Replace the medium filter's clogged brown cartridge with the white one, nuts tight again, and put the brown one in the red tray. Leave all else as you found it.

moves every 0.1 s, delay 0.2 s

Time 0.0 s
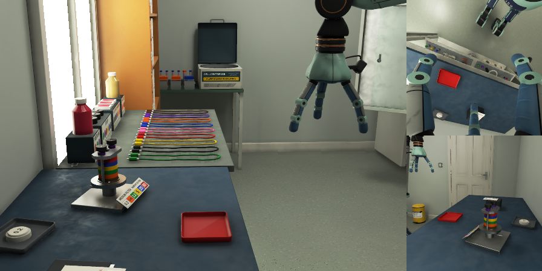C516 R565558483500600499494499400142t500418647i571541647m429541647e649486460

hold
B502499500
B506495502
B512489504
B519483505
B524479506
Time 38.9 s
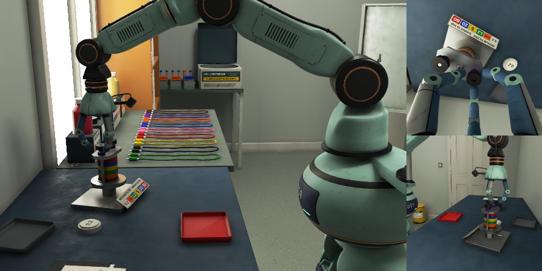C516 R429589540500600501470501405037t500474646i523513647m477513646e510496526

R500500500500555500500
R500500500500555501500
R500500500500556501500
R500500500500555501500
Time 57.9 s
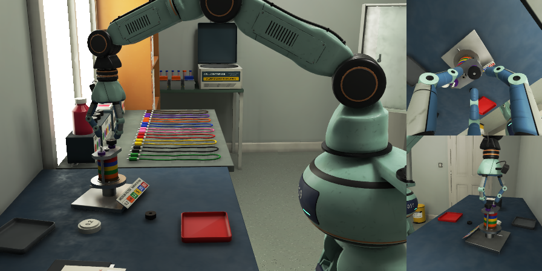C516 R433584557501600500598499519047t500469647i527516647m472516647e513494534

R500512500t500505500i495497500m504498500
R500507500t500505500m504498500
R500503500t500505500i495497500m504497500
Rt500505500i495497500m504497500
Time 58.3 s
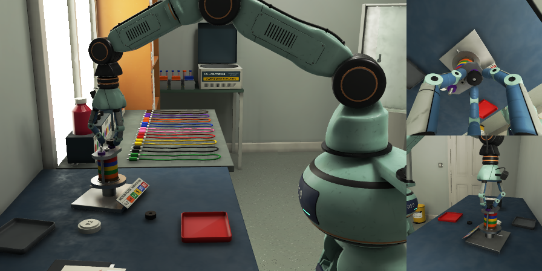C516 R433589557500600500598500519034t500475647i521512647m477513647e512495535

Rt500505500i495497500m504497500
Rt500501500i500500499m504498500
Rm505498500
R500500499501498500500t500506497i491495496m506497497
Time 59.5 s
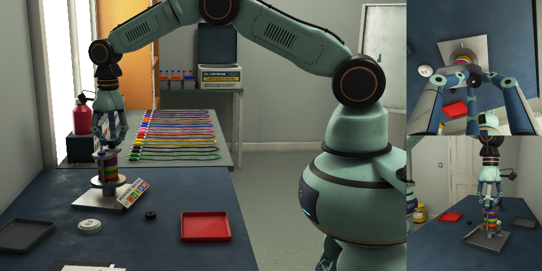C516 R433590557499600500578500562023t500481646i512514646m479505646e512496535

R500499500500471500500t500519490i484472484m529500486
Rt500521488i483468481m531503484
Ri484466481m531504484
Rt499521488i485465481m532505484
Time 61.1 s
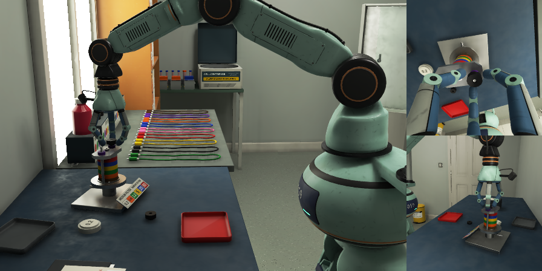C516 R433590557500600500584500555036t500474646i522514646m477512646e512496535

hold
R500500500500502500500
hold
hold
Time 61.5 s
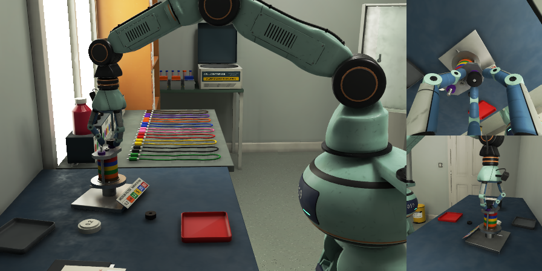C516 R433590557500600500598500521036t500474646i522513646m477513646e512496535

Rt500504500i496498500m504498500
hold
Rt500504500i496498500m504498500
Rt500504500i496498500m504498500
Rt500504500i496498500m504498500
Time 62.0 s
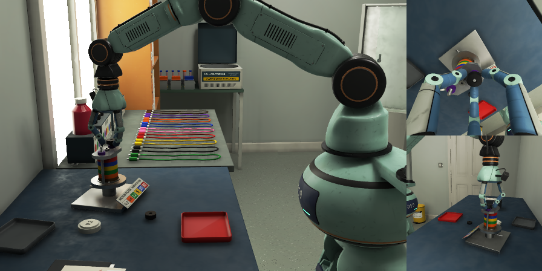C516 R433590557500600500598500521031t500477646i520512646m480512647e512496535

Rt500499500i501500500m504498500
Rt500504498i494496497m506497497
Rt500513494i483490491m516491491
Rt500517492i479488488m519489488
Rt500515493
Ri481489489
R500500500500498500500
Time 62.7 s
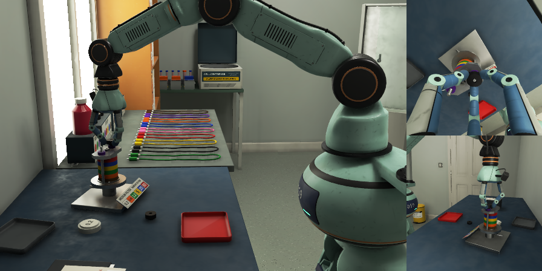C516 R433590557500600500598500521023t500480646i517510646m484509646e512496535

R500500500500496500500
R500499500500495500500
R500499500500495500500
R500500500500496500500
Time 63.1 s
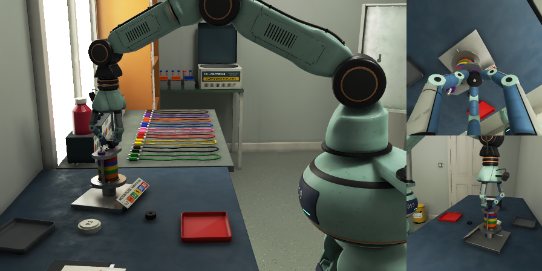C516 R433590557500600500597500524023t500481646i517510646m483509646e512496535

R500500500500496500500
R500499500500495500500i482488489m519492489
R500499500500495500500
R500500500500495500500
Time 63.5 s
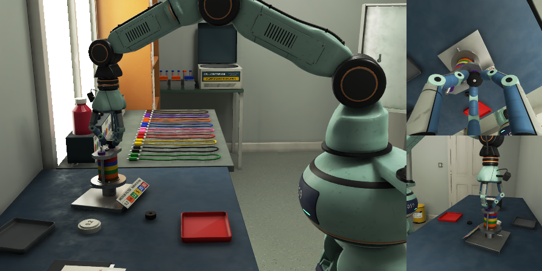C516 R433590557500600500595500531023t500481646i517511646m483508646e512496535

R500500500500495500500
R500499500500496500500
R500499500500496500500
R500500500500495500500
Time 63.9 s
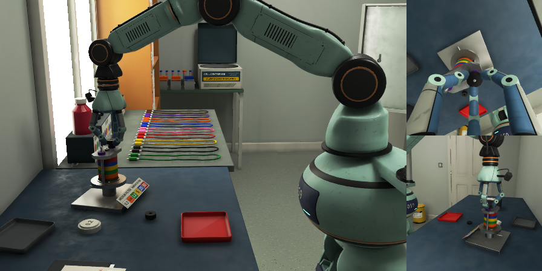C516 R433590557500600500593500538023t500481646i517510646m483508646e512496535

R500500500500495500500i482487489m520493489
R500499500500496500500
R500499500500496500500
R499500500500495500500
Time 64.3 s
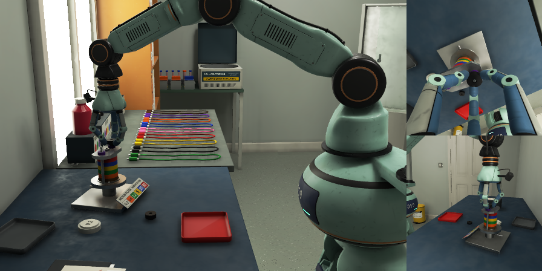C516 R433590557500600500590500544023t500481646i517510646m483509646e512496535

R499500500500495500500
R500499500500495500500t500515493i480487488m521491489
R500499500500495500500t500517492i478485486m523490487
R500500500500496500500t500518491i476485485m524489486
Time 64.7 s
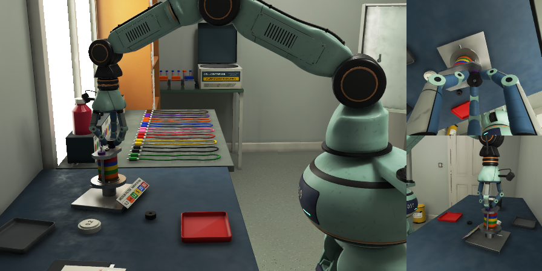C516 R433590556500600500587500550023t500481646i517510646m484509646e512496535

R500500500500496500500m524489485
R500499500500495500500
R500499500500495500500
R500500500500495500500
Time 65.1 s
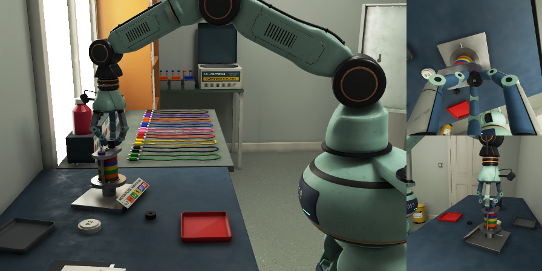C516 R433590556500600500583500556022t500481646i517510646m484509646e512496535

R500500500500496500500
R500499500500496500500
R499499500500495500500
R499500500500495500500
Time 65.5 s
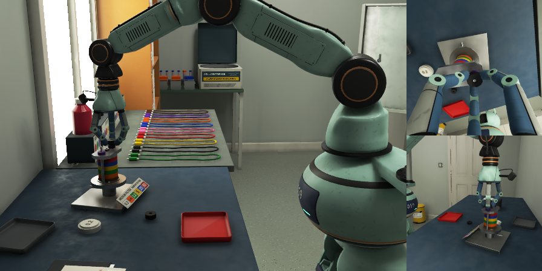C516 R433590556500600500579500561022t500481646i517510646m484509646e512496535

R500500500500495500500t500518490i476483483m526489484
R500499500500496500500t500519490i474483482m527488483
R500499500500496500500
R500499500500495500500
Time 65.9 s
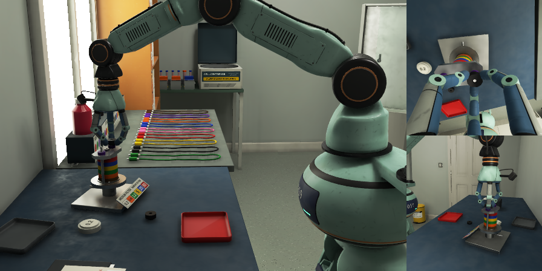C516 R433590556500600500575500566022t500481645i517510646m484509646e512496534

R500499500500495500500
R499500500500495500500
R499500500500495500500
R500499500500496500500
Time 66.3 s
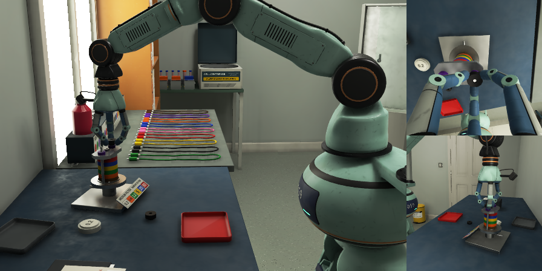C516 R433590556500600500569500572022t500481645i517510646m484509646e512495534

R500499501500496500500
R499500501500495500500
R499499500500495500500
R500499500500495500500
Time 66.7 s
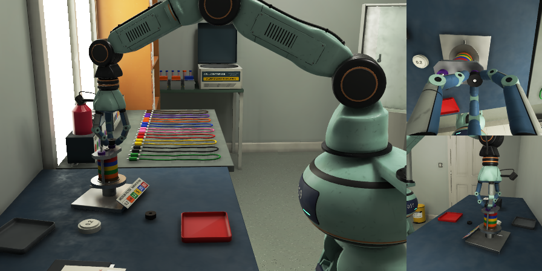C516 R433590556500600500564500577022t500481645i517510646m484509646e512495534

R499500500500496500500
R499500500500496500500
R500499500500495500500
R500499501500495500500
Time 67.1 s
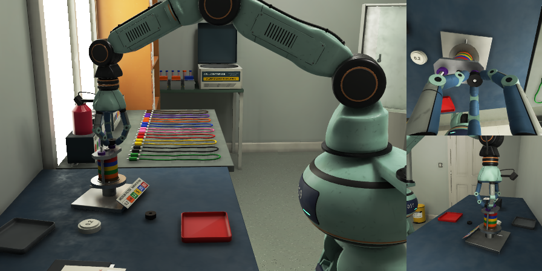C516 R433590556500600500559500581022t500481645i517510646m484509646e512496535

R499500500500495500500
R499500500500496500500i474482482m528489483
R499499500500496500500
R499499500500495500500
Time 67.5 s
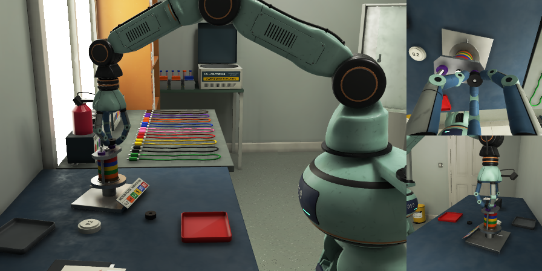C516 R433590556500600500553500585022t500481645i517510646m484509646e512496535

R499500500500495500500
R499500500500496500500
R499499500500495500500
R499499500500495500500
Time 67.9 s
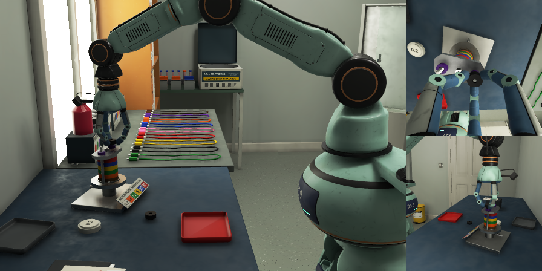C516 R433590556500600500547500588022t500481645i517510646m484509646e512496534

R499500500500493500500
R499500500500478500500
R499499500500462500500
R499499500500455500500
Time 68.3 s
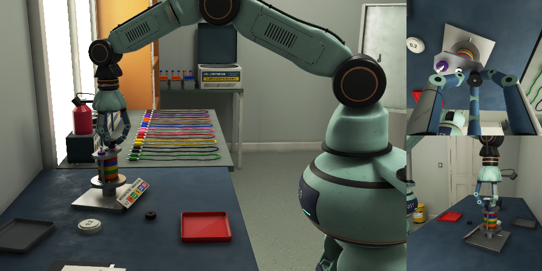C516 R433590556500600500539500592022t500481645i517510646m484510646e512496534

R499499500500457500500
R499499500500472500500
hold
hold
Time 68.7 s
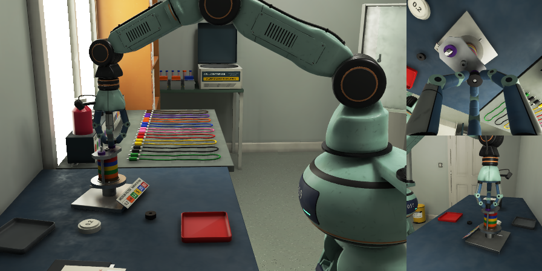C516 R433590557500600500480500598022t500481645i517510646m484509646e512495534

hold
R499500500500476500500t500517492i477485485m525491486
R499499500500452500500t500515493i479486487m523492488
R499499500500443500500t500513494i481487488m521493489
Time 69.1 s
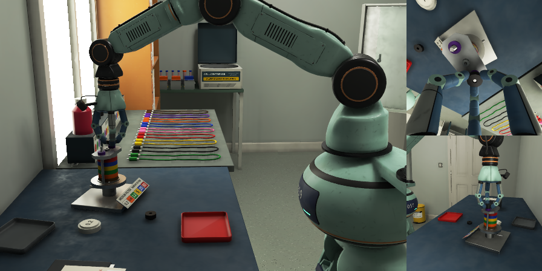C516 R433590557500600500472500596022t500481645i517510646m484509646e512495535

R499500500500443499500i482487489m520494490
R499500500500443499500t500512494i483488489m519495490
R499500500500443500500t500512495i483489490m518495491
R500500499500443500500t500511495
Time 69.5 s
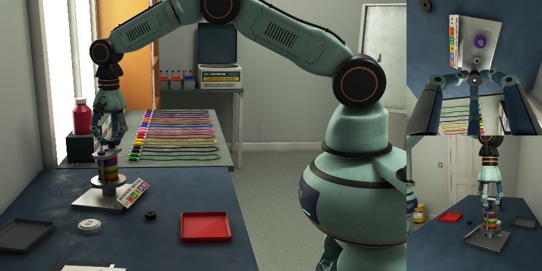C516 R433590557500600500413500548023t500481646i517510646m484510646e512495535

R500499499500442500500m517495492
R500500499500442499500
R500500499500443499500i484490491
R500499500500443500500
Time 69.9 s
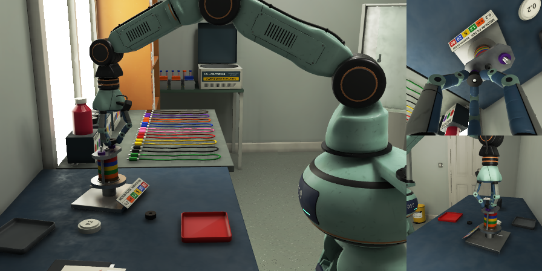C516 R433590557499600500406499466023t500480646i517510646m484510646e512495535

R500500500500444500500m517495492
R500500499501444500500
R500499499501443500500
R500499500500444500500
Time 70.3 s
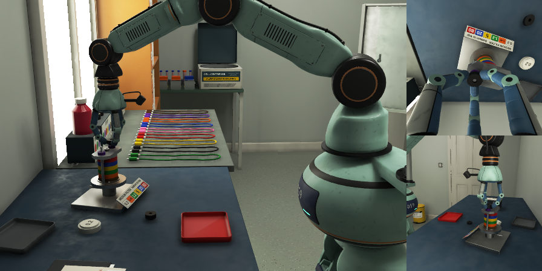C516 R433590557500600500465500406023t500481646i517510646m484510646e512496535

R500500500500445499500
R500500500500454499500
R500500500500465500500
R500500500500482500500
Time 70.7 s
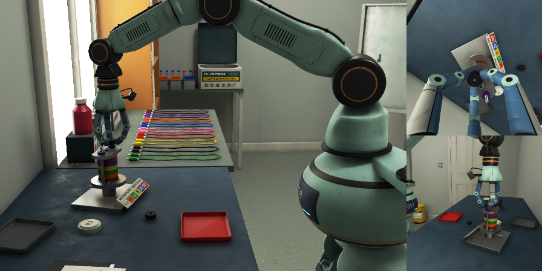C516 R433590557499600500538500407023t500481646i517510646m484510646e512496535

R500500500500494500500
hold
hold
R500500501500501500500t500505498i492495496m508497497
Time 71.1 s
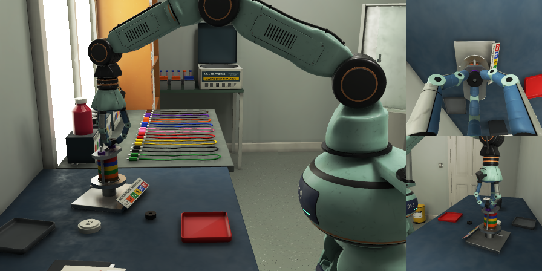C516 R433590557500600500573500432023t500481646i518510646m484510646e511496535

R500500501500502500500t500501500i499500500m501500500
R500500500500503500500t500498500i502501500m498501500
R501500500500505500500t500496500i503502500m497502500
R501500500500513500500
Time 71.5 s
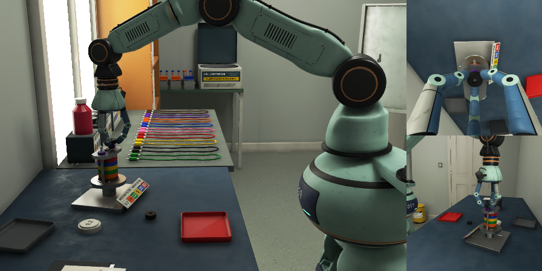C516 R433590557500600500572500430025t500480646i519511646m483511647e511496535

R500500500500524500500m498501500
R500500500500538501500t500499500m498501500
R500500500500550501500t500498500i501500500m497501500
R500499500500555500500
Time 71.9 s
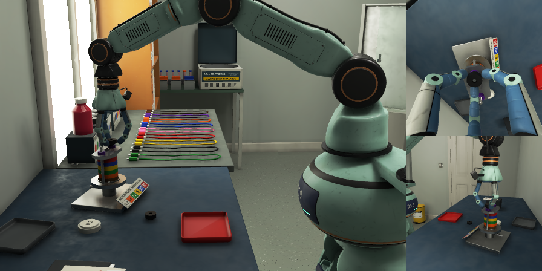C516 R433590557500600500550500413031t500476646i521512646m480512646e512496535

R500500500500556500500i501500500
R500500500500557500500
R500500500500556500500
R500500500500556500500
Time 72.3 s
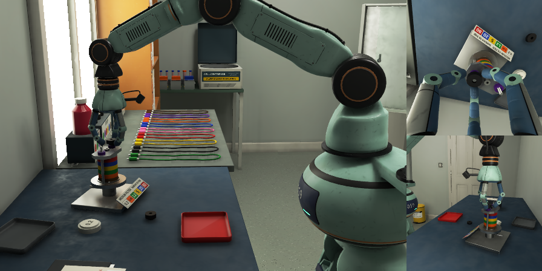C516 R433590557500600500471500404035t500475646i522512646m478513646e512496535

R500500500500556501500
R500500500500557501500
R500500500500556500500
R500500500499555500500
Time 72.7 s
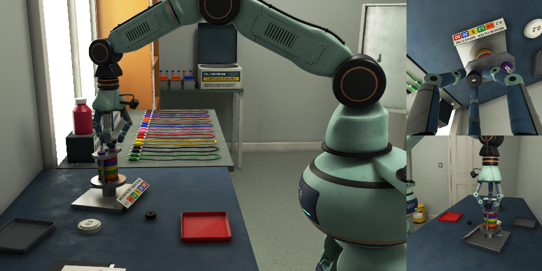C516 R433590557499600500409500459035t500475646i522512646m478513646e512495535

R500500500500556501500
R500500500500557501500
R500500500500557500500
R500500500500556500500
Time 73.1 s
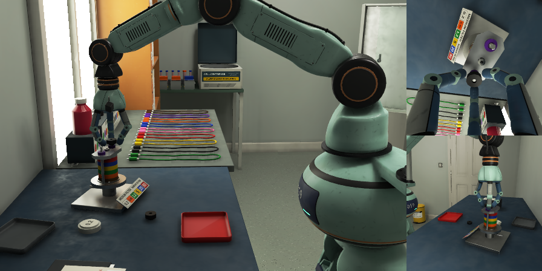C516 R433590557499600500409499541035t500475646i522512646m478513646e512495535

R500500500500557501500
R500500500500556501500
R500500500500555500500
R500500500500556500500
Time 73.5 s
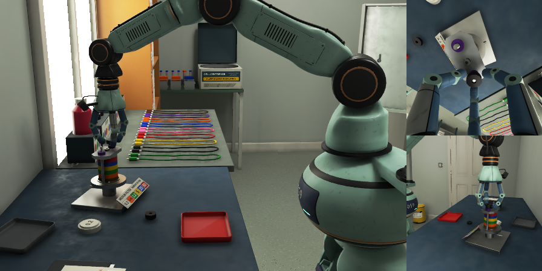C516 R433590557499600500471499596035t500475646i522512646m478513646e512495535

R500500500500556501500
R500500500500555501500
R500500500500556501500
R500500500500556500500
